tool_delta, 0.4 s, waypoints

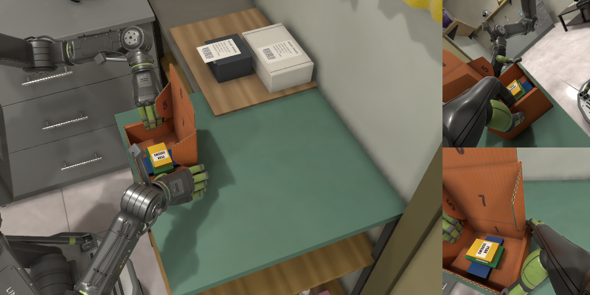R -139 918 669, -33 74 59, 92 11 38, 96, tips 20 -36 107, 23 130 107, 4 127 111, -12 124 110, -29 119 90. L -208 910 840, 8 95 -31, -22 31 92, 4, tips 15 -35 124, 16 -54 125, 3 -53 125, -13 -51 122, -28 -53 110. Base. Camera 1728, -1 77 64, 100 1 0

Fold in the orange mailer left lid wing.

R505499487500500500500t495506504i497496503m500500500r500499501l500500501 L498500501500500500496t504468484i503519492m501507496r501506497l501502499 B500500500
